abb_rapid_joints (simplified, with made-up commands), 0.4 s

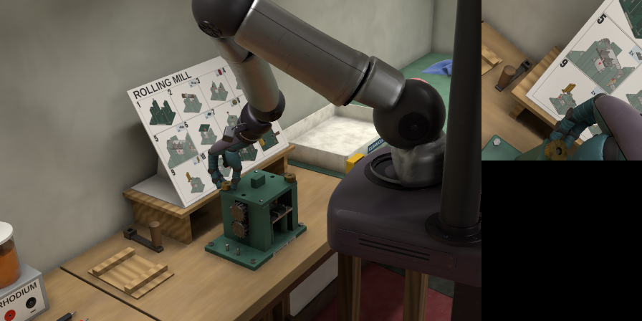R joints -25 57 -52 120 -55 -44 71, 502 -110 157, -1 0 -100, 99 -10 -1, 18, tips 14 29 125, 24 62 126, 6 62 125, -10 42 57, -21 41 52. Torso joints 859. Camera -195 950 798, 48 -77 -42, -86 -50 -6
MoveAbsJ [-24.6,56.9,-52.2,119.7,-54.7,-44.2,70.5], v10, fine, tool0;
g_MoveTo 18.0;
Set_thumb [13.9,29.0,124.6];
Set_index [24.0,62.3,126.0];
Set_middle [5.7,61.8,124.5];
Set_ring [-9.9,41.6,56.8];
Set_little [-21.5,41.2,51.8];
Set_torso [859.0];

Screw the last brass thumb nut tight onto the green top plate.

MoveAbsJ [-30.0,50.6,-38.6,113.3,-31.8,11.8,102.3], v150, fine, tool0;
g_MoveTo 3.0;
Set_thumb [17.8,45.5,120.0];
Set_index [22.4,53.5,123.5];
Set_middle [5.5,58.2,123.2];
Set_ring [-10.4,43.1,55.8];
Set_little [-21.0,40.9,51.9];
